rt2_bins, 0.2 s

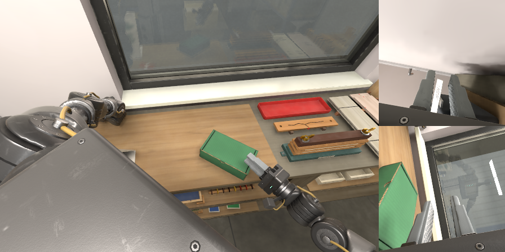R 473 59 180, 24 97 0, 0 0 100, 26. L 277 874 89, -31 95 -5, 1 -4 -100, 22. Base. Head 38 52. Camera 110 47 743, 49 38 -78, 61 -79 0

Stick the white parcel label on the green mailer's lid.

0 128 128 128 128 128 128 194 128 130 128 128 128 128 205 128 128 128 128 128
